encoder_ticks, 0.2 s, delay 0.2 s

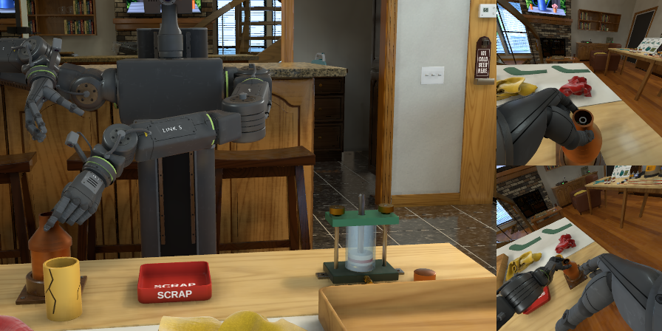R joints -8 103 26 142 77 -57 132, 431 -213 291, 34 70 -62, 72 -62 -31, 81, tips 13 -10 103, 18 89 104, 3 90 105, -11 90 102, -24 88 86. L joints 81 -2 -93 64 41 -42 110, 628 -202 132, 11 -67 -73, -99 -13 -2, 16, tips 16 -20 104, 12 -58 105, 6 -38 53, -8 -36 47, -18 -35 43. Torso joints 592. Base. Camera 1762 73 447, -98 7 -19, 8 100 -1
1957,3225,2345,3665,2921,1401,3551,81,13,-10,103,18,89,104,3,90,105,-11,90,102,-24,88,86,2974,2020,993,2776,2515,1569,3305,16,16,-20,104,12,-58,105,6,-38,53,-8,-36,47,-18,-35,43,592,0,0,2048

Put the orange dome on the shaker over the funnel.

1951,3230,2345,3659,2923,1407,3548,81,13,-10,103,18,89,104,3,90,105,-11,90,102,-24,88,86,2954,2011,987,2752,2506,1583,3302,1,17,-50,93,18,-28,92,6,-38,53,-9,-36,47,-18,-34,43,591,0,0,2048
